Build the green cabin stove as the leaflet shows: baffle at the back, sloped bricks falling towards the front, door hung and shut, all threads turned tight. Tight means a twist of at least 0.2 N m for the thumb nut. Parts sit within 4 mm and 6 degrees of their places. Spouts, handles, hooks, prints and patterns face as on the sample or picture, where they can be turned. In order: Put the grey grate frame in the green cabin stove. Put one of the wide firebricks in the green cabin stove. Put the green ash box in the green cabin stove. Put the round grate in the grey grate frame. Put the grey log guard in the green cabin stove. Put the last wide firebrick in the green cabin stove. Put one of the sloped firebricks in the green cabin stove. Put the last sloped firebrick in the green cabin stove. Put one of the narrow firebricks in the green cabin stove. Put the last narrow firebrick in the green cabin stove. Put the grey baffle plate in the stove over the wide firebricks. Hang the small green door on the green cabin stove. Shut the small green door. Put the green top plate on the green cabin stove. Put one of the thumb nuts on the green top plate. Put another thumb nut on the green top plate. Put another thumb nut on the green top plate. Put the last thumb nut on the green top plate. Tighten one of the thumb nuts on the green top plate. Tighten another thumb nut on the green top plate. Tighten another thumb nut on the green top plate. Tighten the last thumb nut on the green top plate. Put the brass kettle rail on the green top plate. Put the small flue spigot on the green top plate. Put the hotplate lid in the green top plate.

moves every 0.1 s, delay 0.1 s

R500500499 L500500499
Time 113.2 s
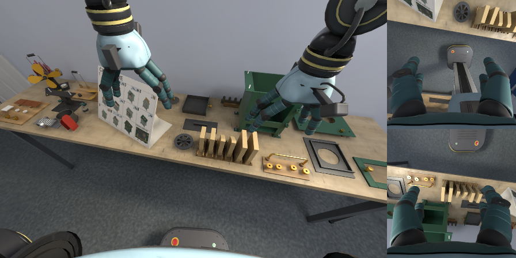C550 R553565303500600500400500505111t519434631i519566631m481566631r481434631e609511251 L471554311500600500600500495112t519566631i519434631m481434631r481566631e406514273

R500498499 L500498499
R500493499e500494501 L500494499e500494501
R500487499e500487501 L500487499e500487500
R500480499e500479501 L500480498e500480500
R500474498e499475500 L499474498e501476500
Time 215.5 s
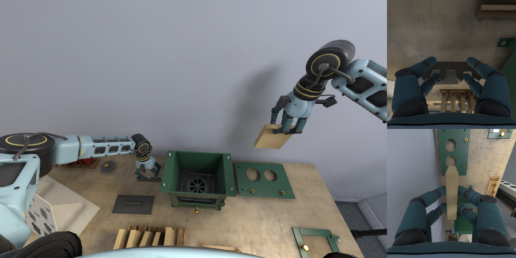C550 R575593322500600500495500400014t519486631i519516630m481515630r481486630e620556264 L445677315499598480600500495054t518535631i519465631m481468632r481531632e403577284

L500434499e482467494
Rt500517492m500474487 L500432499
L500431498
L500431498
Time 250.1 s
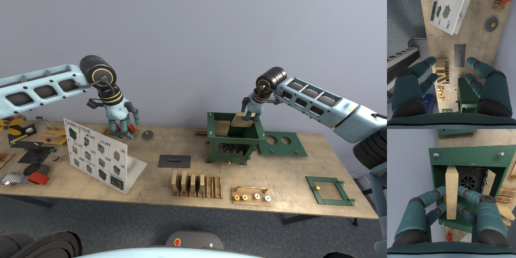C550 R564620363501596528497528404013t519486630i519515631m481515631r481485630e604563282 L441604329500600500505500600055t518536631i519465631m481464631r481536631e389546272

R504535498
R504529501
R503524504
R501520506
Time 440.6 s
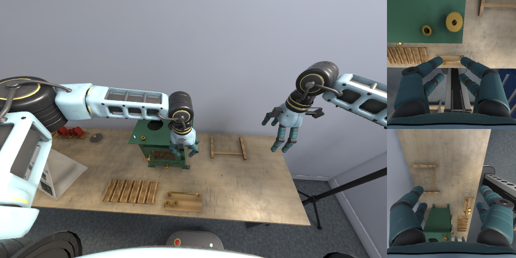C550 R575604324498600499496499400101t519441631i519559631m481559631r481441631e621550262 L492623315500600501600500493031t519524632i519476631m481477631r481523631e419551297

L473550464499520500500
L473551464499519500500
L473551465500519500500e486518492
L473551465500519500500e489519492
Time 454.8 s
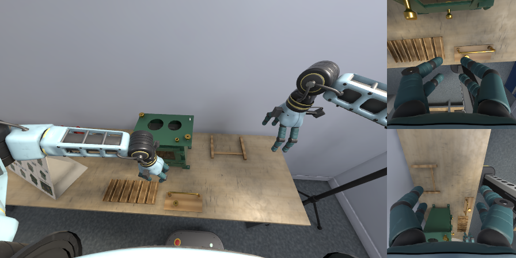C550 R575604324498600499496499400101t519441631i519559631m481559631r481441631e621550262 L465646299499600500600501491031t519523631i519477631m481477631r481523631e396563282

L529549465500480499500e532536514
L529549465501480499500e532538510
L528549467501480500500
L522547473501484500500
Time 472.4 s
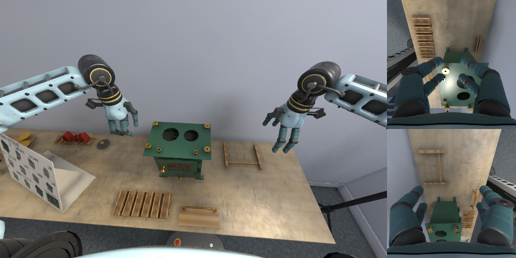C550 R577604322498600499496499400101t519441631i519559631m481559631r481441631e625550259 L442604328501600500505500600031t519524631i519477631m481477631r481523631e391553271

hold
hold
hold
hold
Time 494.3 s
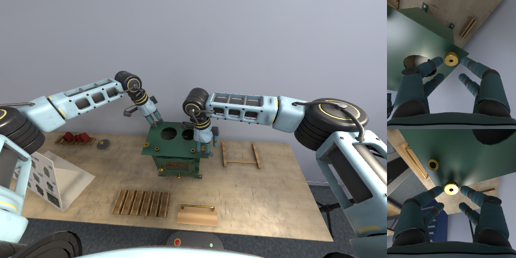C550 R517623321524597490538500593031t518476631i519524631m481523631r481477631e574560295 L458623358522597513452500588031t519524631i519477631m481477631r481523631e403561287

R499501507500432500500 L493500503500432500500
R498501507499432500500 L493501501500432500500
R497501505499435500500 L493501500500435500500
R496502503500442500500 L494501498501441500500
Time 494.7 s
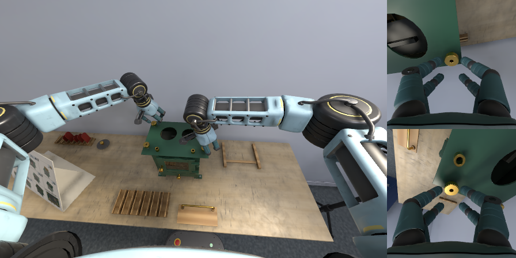C550 R517623324524597511458500591031t518476631i519524631m481523631r481477631e577556295 L455623360507597525403500525031t519524631i519477631m481477631r481523631e404560288

R496501501500456500500 L496501497501455500500
R498500500500475500500 L498500497500474500500
L499500498500489500500
R500500499500497500500
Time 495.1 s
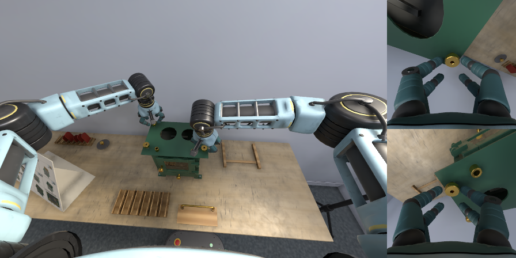C550 R515624326512597523411500545031t518476631i519524631m481523631r481477631e581555294 L452624360490597524409500459031t519524631i519477631m481477631r481523631e407560290

hold
hold
R501500499500501500500t500504500i500495500m500496500r500505500 L501499498500501500500t500495500i500505500m500504500r500496500
R501500499500503500500 L501499498500503500500
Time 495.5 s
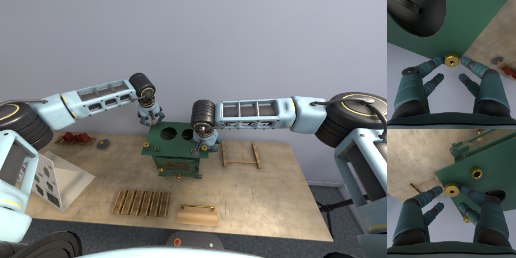C550 R515624326512597523410501543031t518477631i519524631m481523631r481477631e581555293 L452624360489597523410500457031t519524631i519477631m481477631r481523631e407561290

R501499498500507500500t500504500r500505500 L502499499500507500500t500495500i500505500m500504500r500496500
R502499498500514500500t500504500i500495500m500496500r500505500 L502500499500514500500t500495500i500505500m500504500r500496500e498496499
R503499497501526500500t500504500i500501500m500496500 L504500500500526500500t500499500m500504500r500496500
R505500496501539500500t500502499i500494498m500496499r500505498 L505499500500538500500t500490497i500514495m500513496r500487496
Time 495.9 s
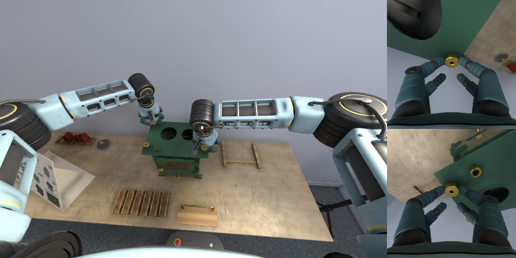C550 R515624326514597522415501553021t518482631i519519631m481518631r481483631e580555294 L453624360492597524406500467021t519519632i519482631m481482631r481518631e407560290

R506500494500552500500t500511496i500480492m500483493r500517492 L507499500500552500500t500481491i500527486m500525487r500475487
R506500493500561500500t500519491i500469484m500473485r500528484 L508499499501561500500t500478489i500531482m500528484r500472484
R504499491500567500500t500519491i500469484m500475486r500525486 L509499497501567500500t500482491i500526486m500515491r500485491
R503499490501569500500t500520491m500482490r500518490 L509498495501569500500t499485494i500524488m500510495r500490495
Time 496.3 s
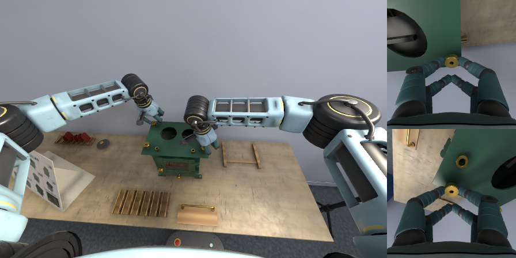C550 R517624324524597509462501592017t518484630i519517630m481506626r481495626e577557295 L456624360507597524404500528017t519517630i519483631m481495626r481505626e404560288

R501499490501569500500t500518492i500471486m500484492r500516492 L508498493501570500500i500523489m500509496r500491496
R500499490500570500500t500517493i500472487m500485493r500515493 L507498492501570500500
R498499491500570500500i500473488m500486493r500514493 L506499491501570500500t500485494
R496499492500570500500t500515494i500475488m500487493r500513493e505506498 L504499490500570500500t500486494
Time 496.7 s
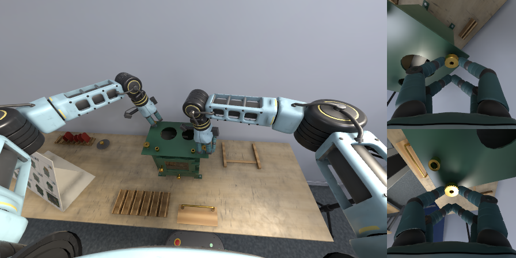C550 R517624320523597489542500591017t518484630i519517631m481506627r481496627e574561295 L458624358523597511455500589018t518517630i519483631m481494626r481506626e403562287

R495499493500570500500t500514495i500476490m500489494r500511494 L502499490500571500500t500486495i500522490m500508496r500492496
R494499494500570500500t500513495i500478490m500490495r500509495 L501498490500571500500t500487495
R493499496500570500500t500512496i500479492m500491496r500508496 L499499490501571500500i500521490m500507496
R493499498500569500500i500481492m500492496r500507496 L497499491501570500500
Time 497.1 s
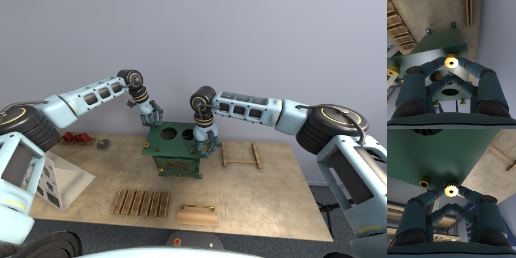C550 R515624318510597476592500539017t518483630i519517631m481507627r481495627e577563294 L458624355525596492527501596018t519517630i519483631m481494626r481506626e409563291

R493499499500569500500t500511496m500493497r500507497 L495499492501570500500
R493499501500570500500i500482493m500494497r500506497 L494498493501570501500
R494499503500570500500i500483493 L493498495500571501500
R495499504500570500500t500510497r500505498 L493499497500571501500
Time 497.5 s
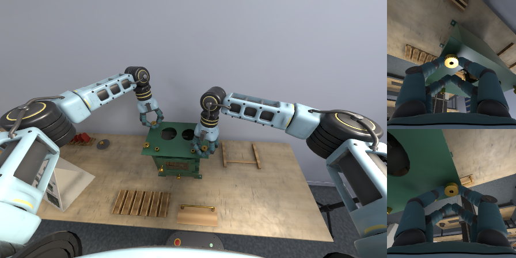C550 R511624318487597478586500449018t518483630i519517631m481507627r481495627e583565292 L456624352510597476593499536018t519517630i519483631m481494626r481506626e417563295

R496499505500570500500i500483494m500495498 L493499499500570501500
R498499506500570500500i500484494 L493499500501570500500
R499500507500570500500 L493498502501570500500i500522490m500508496
R501500507500570501500t500510497i500485495m500496498r500504498 L494498504501571501500e500491501
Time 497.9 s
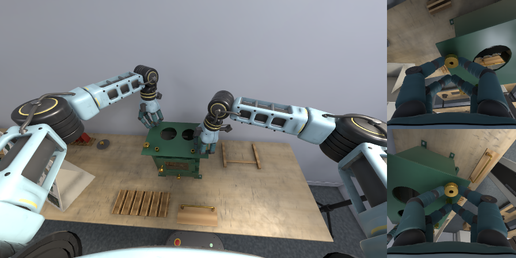C550 R509624321476597492530500405018t518483631i519517631m481507628r481495627e590566289 L453624352492597476593499464018t519517630i519483631m481494626r481506626e422562297

R503500507501570501500t500509497i500486495m500497498r500503498 L495498505500571501500e496491499
R505499507500570501500i500487495m500497499r500502499e499496501 L497498506500571501500e492491498
R506499506500570500500t501508497m500498499 L499499507500570500500
R507500505500569500500r500502499 L500499507500569500500
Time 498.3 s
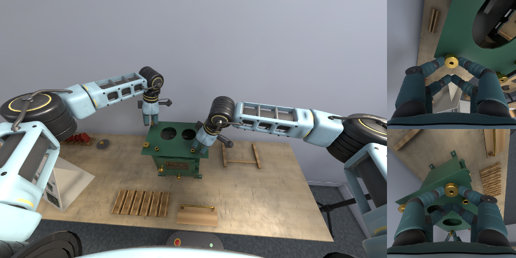C550 R510624325479597515441500419018t518483631i519518631m481508628r481494627e592565288 L450624355475597493526500403018t519517630i519483630m481494626r481506626e420559297

R507500502501563500500 L502499506500563500500
R507500500501554500500 L503499505500553500500
R506500499500536500500t500509497i500485494m500496498r500504498 L503499503500535500500
hold
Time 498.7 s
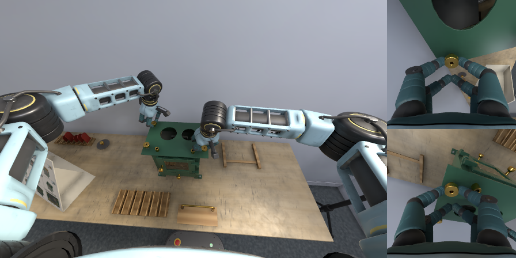C550 R512624326495597525403501477018t519483630i519518631m481508628r481494627e589565290 L451624358477597511456500410018t519517630i519483630m481494626r481506626e414557294

Ri500484494m500495498r500505498
Rt500510497 Li500523489m500509495r500491495
hold
R501500498500500500500
Lt500485494
Rt500508498i500485495m500497499r500503499
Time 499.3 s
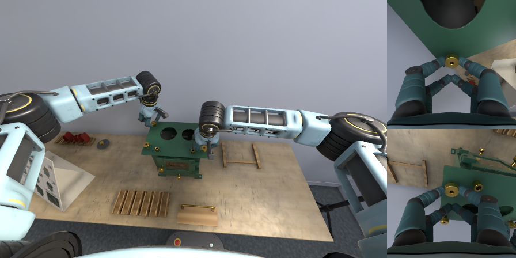C550 R513624326497597525401500487018t518483631i519518631m481507628r481495627e588565290 L451624358478597513448500415018t519517630i519483630m481494626r481506626e413557294

R501499498t500504498i500492497m500498499r500501499 L501498498t500492498i500512496m500505498r500495498
R501499498500498500500t500501500i500501500m500499500r500501500 L501497498500499500500t500501500i500501500m500500501r500500501
R500499498500493500500t500498500i500502500m500502500r500498500 L501497498500493500500t500502500i500498500m500498500r500502500
R499498498500485500500t500496500i500504500m500504500r500496500 L500497497500485500500t500504500i500496500m500496500r500504500
R498498498500473500500t500493500i500506500m500510501r500489501 L499497495500473500500t500503500i500496500m500496500r500504500
R496497498500461501500m500511502r500487502e511494496 L499497493500461500500i500497500m500497500r500503500
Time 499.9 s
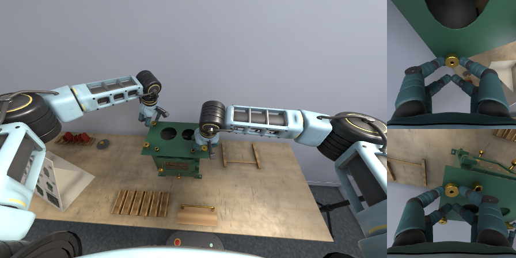C550 R512624326496597525402501480023t518481631i519520631m481509628r481493628e588565290 L451624358477597511454500411023t519520631i519481631m481492627r481508627e413557294

R495497497500449501500t500498500i500502500m500510502r500488503 L499497493500449500500i500498500m500492502r500509502
R494497495500440501500m500507502r500492502 L500497492500440501500t500501500i500498500m500490503r500510503
R495498493500435500500i500499500m500505501r500495501 L501498491500435501500m500490503r500510503
R496498492501433500500m500503501r500497501 L503498490500433501500m500492502r500507502
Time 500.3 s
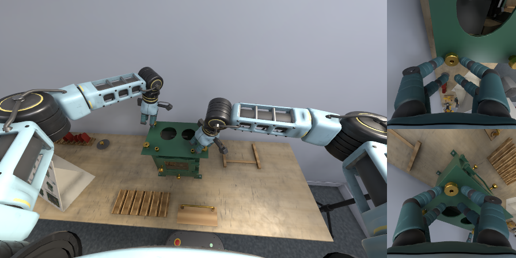C550 R510623325483597518427500432032t518476631i519524631m481520630r481480630e591564289 L450623356475597498508500400028t519522631i519478631m481485628r481515628e418558296

R497499491501432501500 L505499490500432500500r500505501
R498499490500431501500 L506499491500432500500m500497501r500503501
R500499490500431500500r500499500 L507500493500432500500
R502499490500431500500 L508500495500432500500
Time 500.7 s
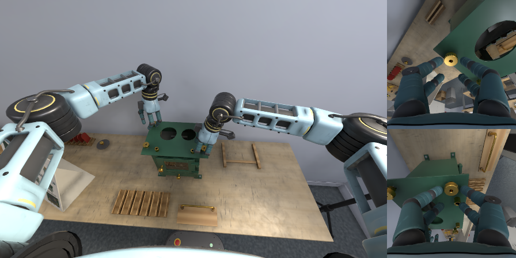C550 R509623323475597503488500401031t518477631i519524631m481523631r481477631e592564289 L451623353482597482571500429030t519523631i519477631m481478630r481522630e421560297

R504499491500431500500 L508499497500432500500
R505499492500431501500 L508499498500431500500
R507499493500431501500 L508499500500431500500
R508499495500432500500 L508499502500431500500e481501491
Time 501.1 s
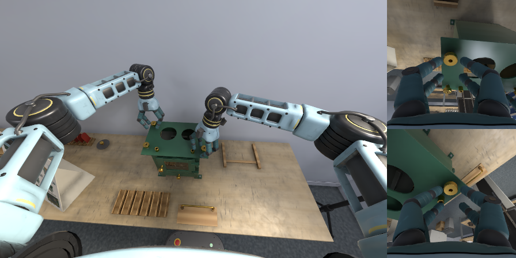C550 R510623319481597483565499424031t518477631i519524631m481523631r481477631e586565291 L455623352501597474600499503030t519523631i519477631m481477631r481523631e419562296

R509499496500432500500 L507499503499432500500e481501491
R509499498500432500500 L506499505499432500500e480498490
R509500500500431500500 L505499506500432499500e478500488
R509500501500431500500 L504499507500432499500e480499489
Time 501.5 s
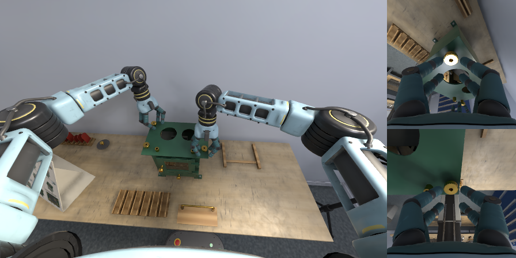C550 R513623318502597474600500505031t518477631i519524631m481523631r481476631e579564293 L458623353521597485558500581030t519523631i519477631m481477631r481523631e412562293

R508499503500431500500 L502499507500431499500
R508499504500432500500 L500499507500431500500
R506499506500432500500 L499499506500431500500
R505500507500432500500 L498499506500432499500
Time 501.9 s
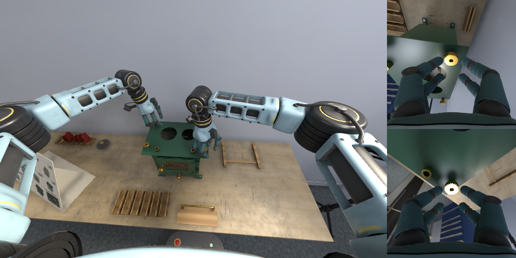C550 R517623319520597483564500577031t518477631i519524631m481523631r481476631e574561295 L459623357525597505480500598030t519523631i519477631m481477631r481523631e405562289

R503500507500431500500 L496499505500432499500
R501500508500431500500 L494499504500431499500
R500500508500432500500 L493500503500431500500
R498501507500432500500 L493501501500431500500
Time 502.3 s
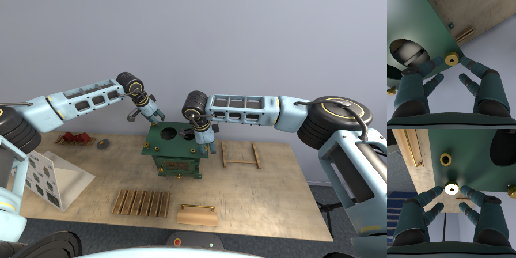C550 R517623323526597503487500599031t518477631i519524631m481523631r481476631e575558295 L457623360514597522415500553030t519523631i519477631m481477631r481523631e403560287

R497502505500436500500 L493501500500435500500e513498509
R496502503500442500500 L495501498501442500500e514498510
R496501501500456500500e511494497 L496500497501456500500e512498508
R498500500500475500500 L498500497500474500500
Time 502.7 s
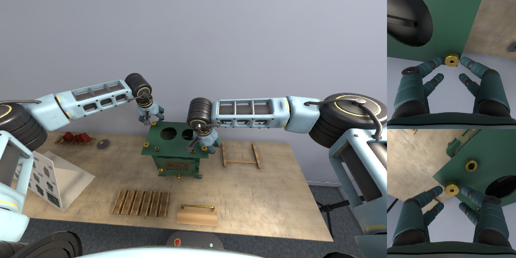C550 R516624325516597520422500562031t518477631i519524631m481523631r481476631e579556294 L453624360495597525402500478030t519523631i519477631m481477631r481523631e406559289

L499499498500489500500
R499500499500497500500
R500500499
hold
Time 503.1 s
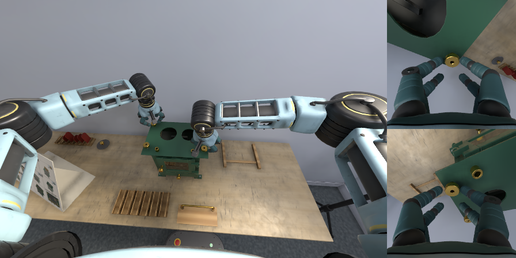C550 R515624326512597523410500543031t518477631i519524631m481523631r481476631e581555294 L453624360489597523410500457030t519523631i519477631m481477631r481523631e407560291

Rt500504500i500495500m500495500r500505500 Lt500496500i500504500m500504500r500495500
R501500498500501500500 L501500498500501500500
R501500498500503500500t500504500i500495500 L501501498500502500500t500496500i500504500m500504500r500495500
R501500498500507500500t500504500i500495500m500495500r500505500 L501501499500507500500t500496500i500504500m500504500r500495500
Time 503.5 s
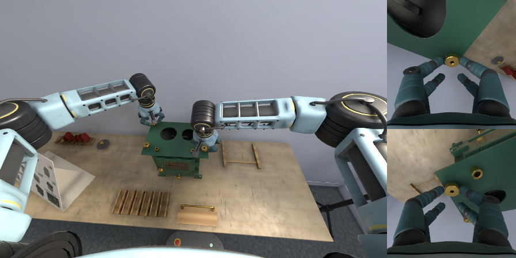C550 R515624326512597523410500544024t518480631i519520631m481519631r481480631e581555293 L453624360489597523409500458024t519520631i519480631m481480631r481519631e407560291

R502500498500514500500t501500500i500498499m500499500r500501500 L502500499500514500500t500501500i500504500m500504500
R504500497500526500500t500506498i500488496m500489496r500511496 L504499500500526500500t500493497i500511496m500511496r500489496
R505500496500539500500t500514494i500476489m500478490r500522490 L506499500500538500500t500483493i500525488m500525488r500475488
R506500494500552500500t500520491i500468483m500471484r500529484 L507499500500552500500t500475488i500534479m500532480r500467479
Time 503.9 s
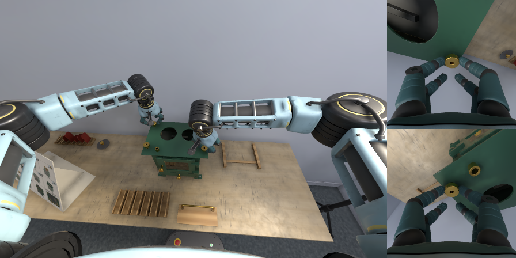C550 R516625326515597521418500557020t519482631i519519631m481516630r481484630e580555294 L453625360493597525404500472020t519519631i519482631m481484630r481514630e406560290

R506499493501561500500t500518492m500479488r500521488 L509499498501561500500t500478490i500532482m500523486r500477485
R505499491501566500500t500518492i500470485m500484491r500517491 L509498497501567500500i500531483m500519489r500481488
R504499490501569500500t500517493i500472486m500485492r500515492 L509498495501569500500t499480491i500530484m500518490r500483489
R502499490500570500500i500473487m500486493r500514493 L508499494500570500500t499481492i500529485m500516491r500484490
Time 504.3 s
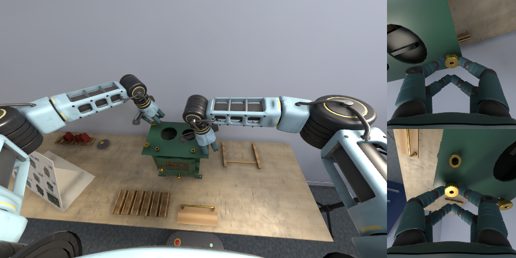C550 R518625323525597505481500598017t519484630i519517630m481505626r481494626e576558295 L457625360512597523412500547017t519517630i519484630m481494626r481504626e403561287

R500499490500570500500t500516494i500474488m500487493r500513493 L507499492500570500500i500528486m500516492r500484491
R498499491500570500500t500515495m500488494r500512494 L506499491500570500500t500482493i500527486m500515492r500485492
R497499491500570500500t500514495i500475489m500489494 L505499490501571500500t500483493i500527487r500486492e516501511
R495499492500570500500i500476490m500490495r500511495 L503498490501571500500i500526487m500514492r500486492
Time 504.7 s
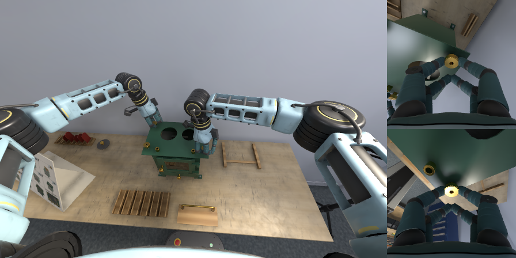C550 R517625320522597487552500586017t519484630i519517631m481505627r481494627e574561295 L459625357524597508465501594017t518517630i519483630m481494627r481505627e405563288

R494499494500569500500t500513495i500478491m500491496r500509496 L501498490501570500500t500484494i500526488m500513493r500487493
R493499495500569500500t500512495i500479491m500492496r500508496 L499499490500570500500t500485494i500525488m500512494
R493500497500570500500t500511496i500480492m500493497r500507497 L497499490500570500500t500485495r500488494
R493500499500570500500i500481492m500494497r500506497 L496499491500571500500t500486495i500524489m500511495r500489494
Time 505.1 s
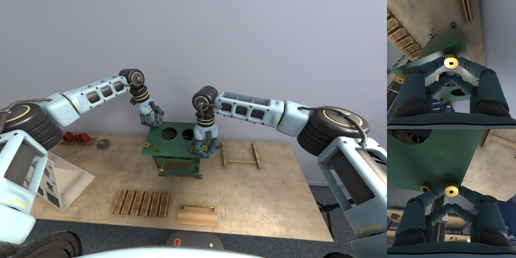C550 R514624318503597474600499509017t519483630i519517631m481506627r481494627e578564294 L458625353522597486555500584017t519516630i519483631m481494627r481505627e411563292

R493499501501570500500t500510497i500482493 L494499493500571500500m500510495
R494499502501570500500m500495497r500505497 L494499495500571501500t500487495i500522490m500509495r500490495
R495499504501570501500i500483493 L493499496500570501500t500488496i500521491m500508496r500492496
R496499505500570501500m500495498r500505498 L493499498500570501500t500489496i500520491m500507496
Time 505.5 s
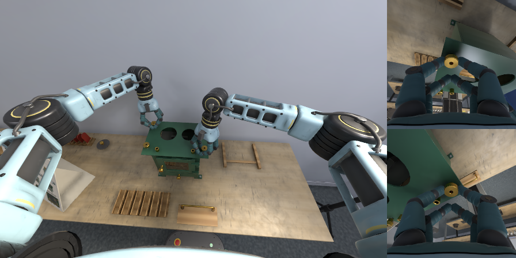C550 R511624319486597480580499441018t519483631i519517631m481506627r481494627e585566291 L455625352507597475597499525017t519516630i519483631m481494627r481505627e419562296

R497499506500570501500i500484494 L493499500500570501500i500519492m500507497r500493496
R499500507500570501500r500504498 L493499502500571501500m500506497r500494497
R501500507500570501500m500496498e508494497 L494499503500571501500t499490496
R503499507500570501500e504494499 L495499505500571500500
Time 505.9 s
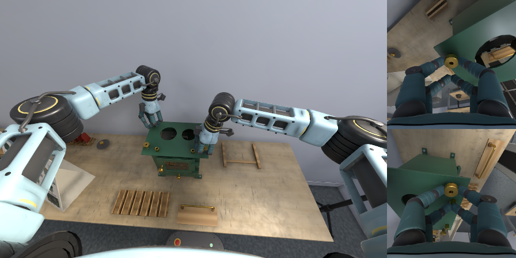C550 R509625322475597500499500400018t519483631i519517631m481506627r481493627e591566289 L452625352484597480578500437018t519517630i519482631m481493627r481505627e422561297

R504499507500570500500t500509496i500485494r500504498e499497501 L497499506500570500500
R506500506500570500500t500509497m500497499r500503499e494501503 L498499507500570500500
R507500505500569500500i500485494e489502505 L500499507501569501500
R508500502501563500500t500510497i500483493m500495498r500505498 L502499506501563501500t500488496i500520491m500507496r500492496
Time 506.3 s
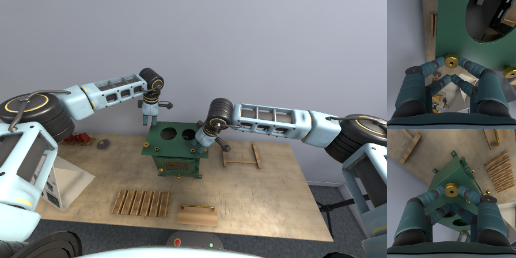C550 R510625325482597517433500426018t519483630i519517631m481506627r481493627e592565289 L450625355475597496516500401018t518517630i519483631m481493627r481505627e419559296

R507500501501554500500 L503499505500554500500
R505500500501536500500t500509497 L503499503500535500500
Ri500484494m500496498r500504498 L502499501500518500500
hold
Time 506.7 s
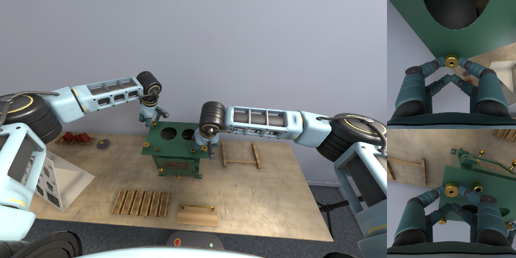C550 R513625326497597526401501485018t519483630i519517631m481506627r481493627e588566290 L451625358478597513450500414018t518517630i519483630m481493627r481505627e413557294

Rt500508497i500485494m500497498r500503498
Rm500497499r500503499
hold
Rt500504499i500492498m500499500r500501500 L501499499500499500500t500494498i500511496m500504498r500496498
R501499498500499501500t500501500i500500501m500499500r500501500 L501498498500498500500t499500500i500501500m500500501r500501500
R500498498500493501500t500498500i500502500m500502500r500498500 L501498498500493500500t500502500i500498500m500498500r500502500
